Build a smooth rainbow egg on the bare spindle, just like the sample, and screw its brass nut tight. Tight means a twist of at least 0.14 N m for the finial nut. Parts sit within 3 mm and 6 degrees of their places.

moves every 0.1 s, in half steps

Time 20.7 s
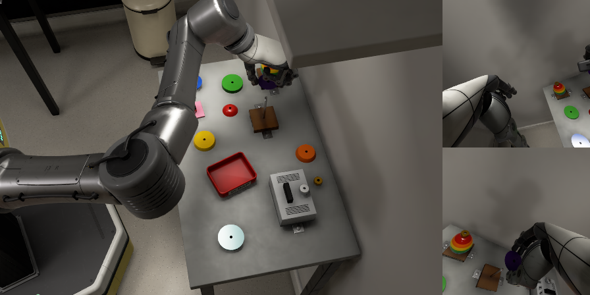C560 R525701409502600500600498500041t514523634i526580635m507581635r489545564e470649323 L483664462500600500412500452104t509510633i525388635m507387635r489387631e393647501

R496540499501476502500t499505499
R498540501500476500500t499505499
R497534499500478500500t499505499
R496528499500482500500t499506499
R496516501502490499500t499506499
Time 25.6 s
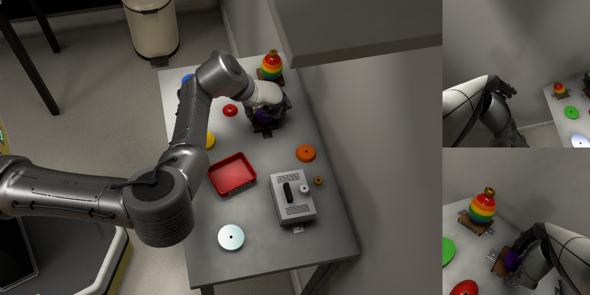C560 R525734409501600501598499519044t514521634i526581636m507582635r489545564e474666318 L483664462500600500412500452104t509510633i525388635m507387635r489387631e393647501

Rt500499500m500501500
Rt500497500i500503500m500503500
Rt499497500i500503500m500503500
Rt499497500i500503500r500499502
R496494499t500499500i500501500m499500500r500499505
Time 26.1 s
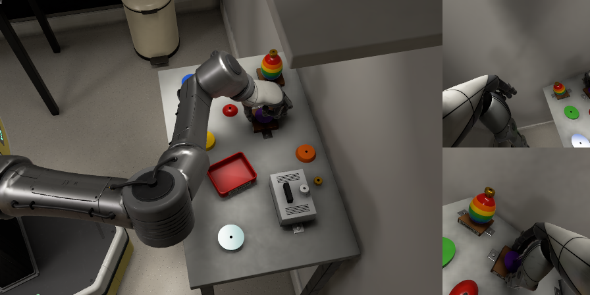C560 R525734409501600501598499519050t513518634i526584636m507585635r489545564e474666318 L483664462500600500412500452104t509510633i525388635m507387635r489387631e393647501

R496482499t499496500i500504500m500503500r500499506
R496464501t499494500i500506500m500506500
R496442501t499494500r500500503
R498426501
R496416501e489460506
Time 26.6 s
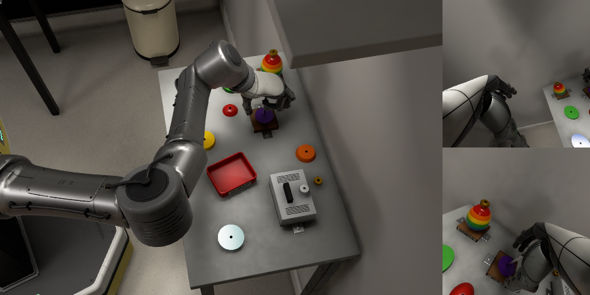C560 R525724408502600501598498519062t512512634i526590636m507590635r489544571e473662317 L483664462500600500412500452104t509510633i525388635m507387635r489387631e393647501

R491414505e489456510
R472430518
R448456532
R427492548
R415516556
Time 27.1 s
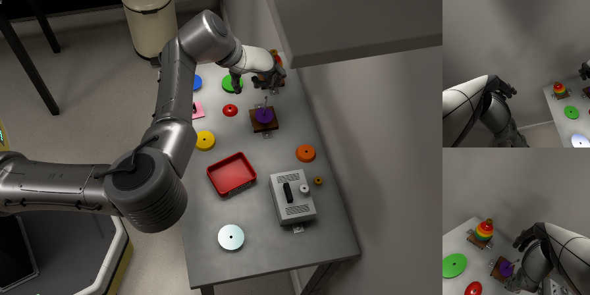C560 R516710414502600501598498519063t512511634i526590636m507591635r489544571e471654320 L483664462500600500412500452104t509510633i525388635m507387635r489387631e393647501

R410532560
R410534558e511504558
R410532558e509502564
R410532558e509504569
R409534556
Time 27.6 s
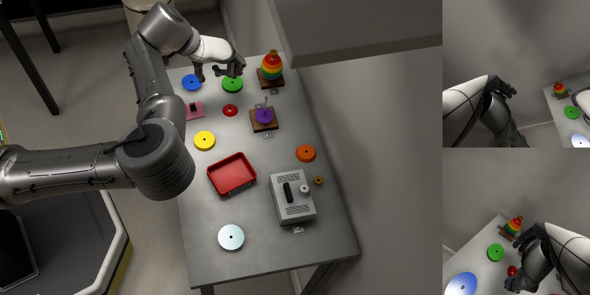C560 R494719429502600501598498519063t512511634i526590636m507591635r489544571e473655335 L483664462500600500412500452104t509510633i525388635m507387635r489387631e393647501

R415534554
R431540545
R448544532
R472542516
R487532506
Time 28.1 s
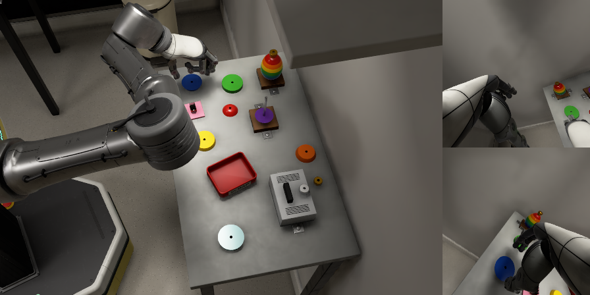C560 R479729439502600500598498519063t512511634i526590636m507591635r489544571e475660349 L483664463500600500412500452104t509510633i525388635m507387635r489387631e393647501

R496518501
R497506499e501502502
hold
hold
hold
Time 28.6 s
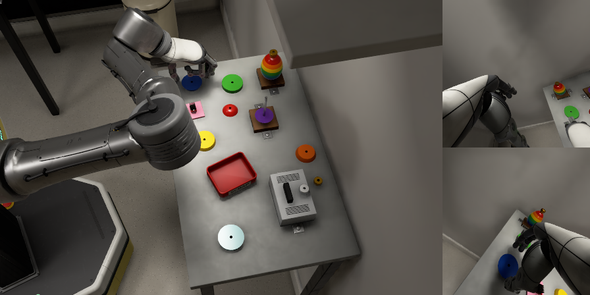C560 R479732439501600501598499519063t512511634i526590636m507591635r489544571e475661349 L483664462500600500412500452104t509510633i525388635m507387635r489387631e393647501

hold
hold
R499500498
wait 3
R497510499
R496524499
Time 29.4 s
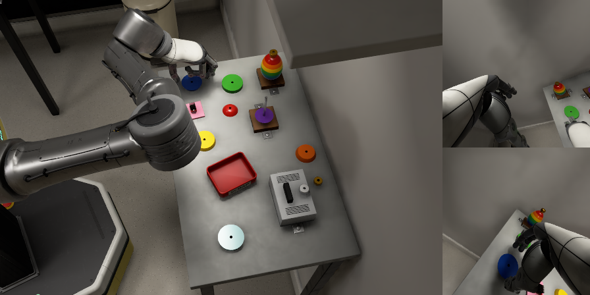C560 R479733439501600501598498519063t512511634i526590636m507591635r489544571e475661349 L483664462500600500412500452104t509510633i525388635m507387635r489387631e393647501

R496530499
R497526499
R497514499
hold
hold
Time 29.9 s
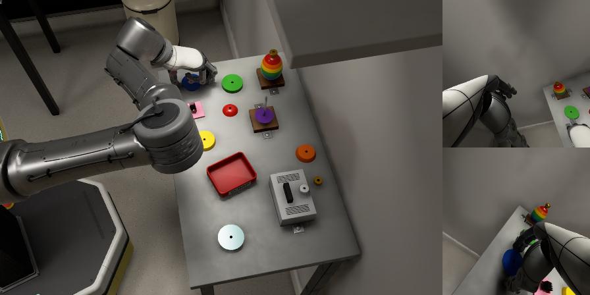C560 R478738439501600500598499519063t512511634i526590636m507591635r489544571e476665350 L483664462500600500412500452104t509510633i525388635m507387635r489387631e393647501

R498498501t500503500i500498500m500498500
Rt501506500i500495500m500495500
hold
Rt501505500i500495500m500495500
Rt501504500i500495500m500495500
Rt500501500i500499500m500499500
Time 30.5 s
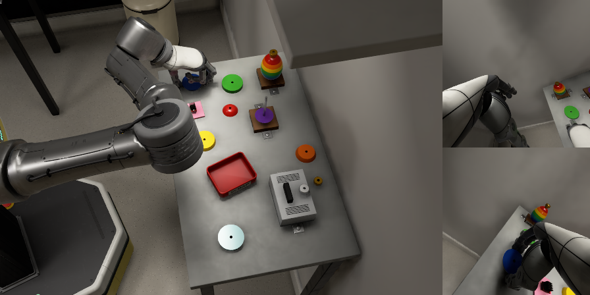C560 R478738439501600501598499519051t513517634i526584636m507585635r489544571e476665350 L483664462500600500412500452104t509510633i525388635m507387635r489387631e393647501

Rt500505499i499498499m500498499r500500498
Rt500506499m500499499r500500497
Rt500506499i500497499m500497499r500500497
Rt500506500i500497500m500497500r500500497
Rt500505500r500500497
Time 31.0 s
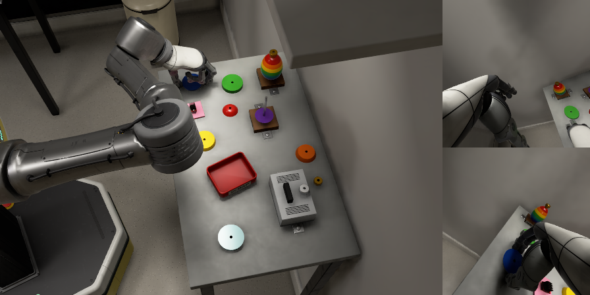C560 R478738439501600501598499519050t513518634i526584635m507585635r489544568e476665350 L483664462500600500412500452104t509510633i525388635m507387635r489387631e393647501

Rt500505500r500500497
hold
R497496499t500506499r500501498
R497482499
R499466498
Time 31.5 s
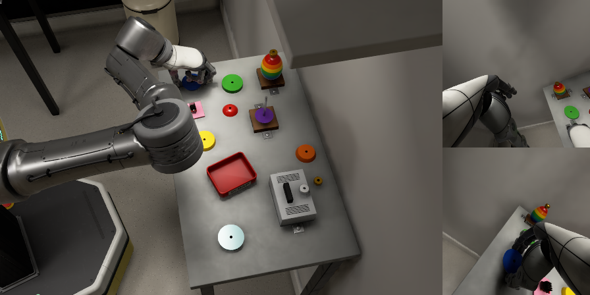C560 R478737439501600501598499519050t513518634i526584635m507585635r489545564e476664350 L483664462500600500412500452104t509510633i525388635m507387635r489387631e393647501

R508446493e493466485
R522436484
R547438469
R569448454
R585452444
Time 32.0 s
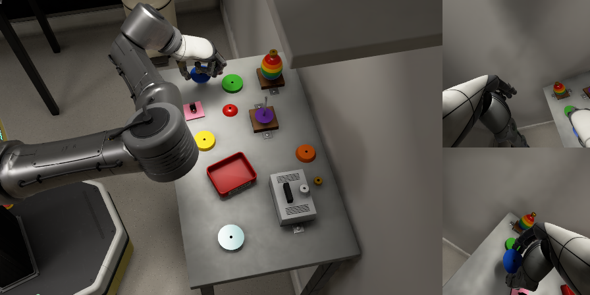C560 R487723433501600501598499519050t513518634i526584635m507585635r489545564e474657340 L482664463500600500412500452104t509510633i525388635m507387635r489387631e393647501

R588454441e491486431
R588454441t500505499e490488438
R586452443t500505499e488490447
R585454444t500505499e490494453
R581456445t500506500e492496463
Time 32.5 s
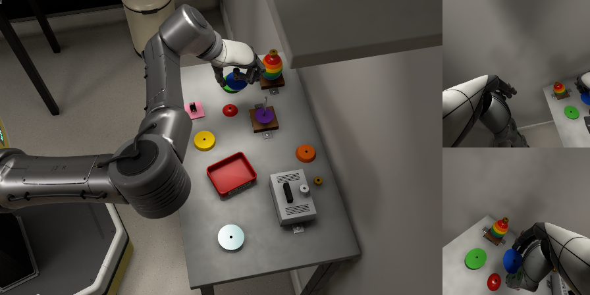C560 R510712419501600501598499519050t513518634i526584635m507585635r489545564e472653324 L483664462500600500412500452104t509510633i525388635m507387635r489387631e393647501

R569464454t500506500e493496473
R555472462t500505500
R542486473t500505499
R529500480t500505499
R515516489t499506499
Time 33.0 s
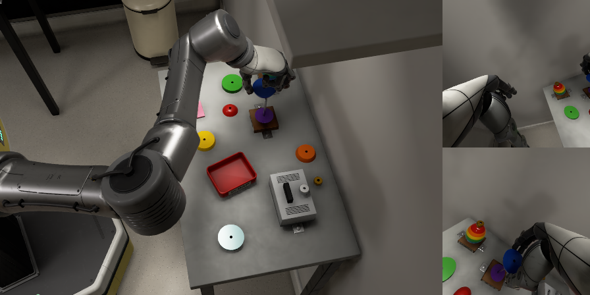C560 R524707409501600500598499519050t513518634i526584635m507585635r489545564e470653318 L483664462500600500412500452104t509510633i525388635m507387635r489387631e393647501

R505522496t499506500
R500516500t499505500
Rt499505500
Rt499506499
Rt499506499
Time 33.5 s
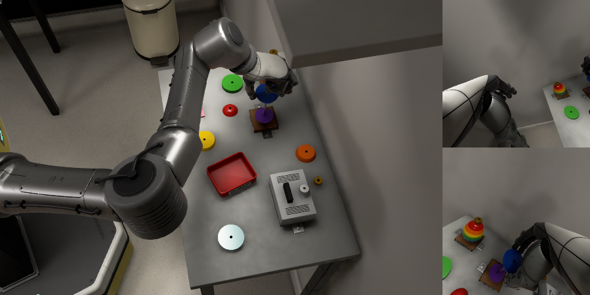C560 R526711409501600501598499519050t513518634i526584635m507585635r489545564e471655317 L483664462500600500412500452104t509510633i525388635m507387635r489387631e393647501

Rt499506499
Rt499505499
R496498501t499505499
R494498502t499506499m500497499
Rt499506500
R496496501t499506500
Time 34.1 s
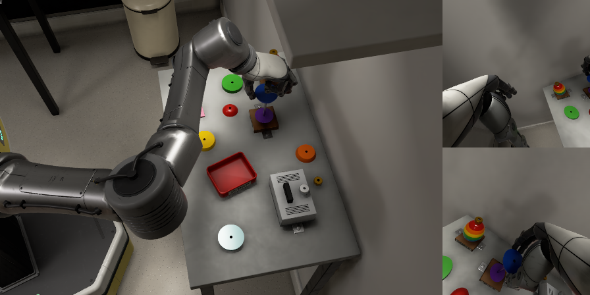C560 R525711409501600501598499519050t513517634i526584635m507584635r489545564e471655317 L483664462500600500412500452104t509510633i525388635m507387635r489387631e393647501

Rt499506500
Rt499506499
Rt499506499
R496500501t499506499
R496502501t499506499
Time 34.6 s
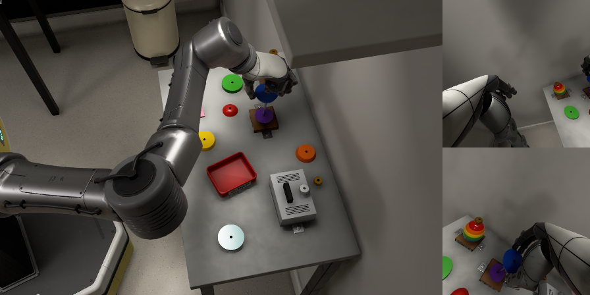C560 R525711409501600501598499519050t513518634i526584635m507584635r489545564e471655318 L483664462500600500412500452104t509510633i525388635m507387635r489387631e393647501

R496504501t499506499
R498506501t499506499
R498506501t499506500
R498504501t499506500
Rt499506500
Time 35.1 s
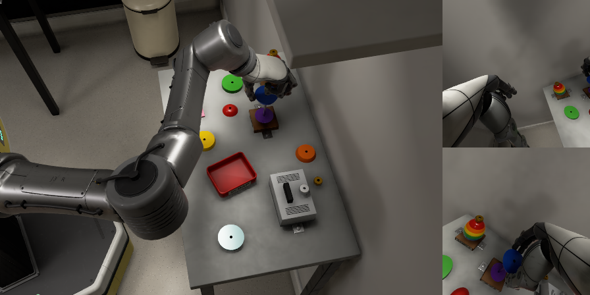C560 R525713409501600501598499519050t513517634i526584635m507584635r489545564e471656318 L483664462500600500412500452104t509510633i525388635m507387635r489387631e393647501

Rt499506499i500498500
Rt499506499
Rt499506499
R496504501t499506499
R496516501t499506499
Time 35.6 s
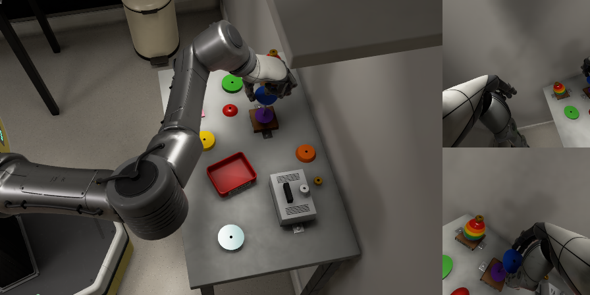C560 R525713409501600501598499519050t513518634i526584635m507584635r489545564e471656318 L483664462500600500412500452104t509510633i525388635m507387635r489387631e393647501

R496534501t499506499
R498550501t499505500
R498558501t499505500e510524509
R496558501t499505500
R496548501t499506499
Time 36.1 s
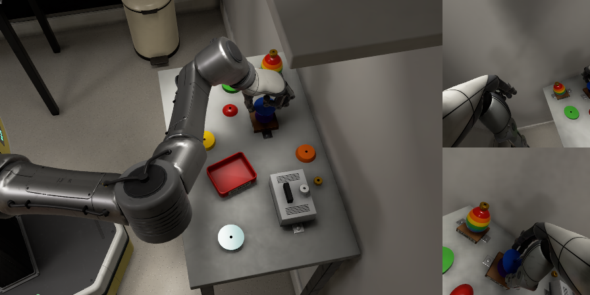C560 R525725409501600500598499519050t513517634i526584635m507584635r489545564e473661318 L483664462500600500412500452104t509510633i525388635m507387635r489387631e393647501

R496536501t499506499
R496522501t499503500i500499500m500499500
R496508501t500499500i500499500m500499500
Ri500501500m500501500
Rt500499500
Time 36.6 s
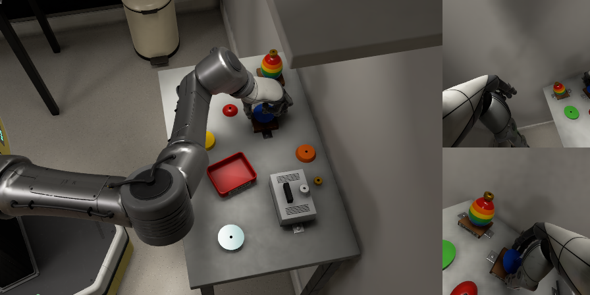C560 R525731409501600501598499519052t513516634i526584635m507585635r489545564e474665318 L483664462500600500412500452104t509510633i525388635m507387635r489387631e393647501

Rt500499500i500502500m500501500
Rt500498500i500502500m500501500
Rt499496500i500504500m500504500
hold
Ri500503500m500502500r500499503
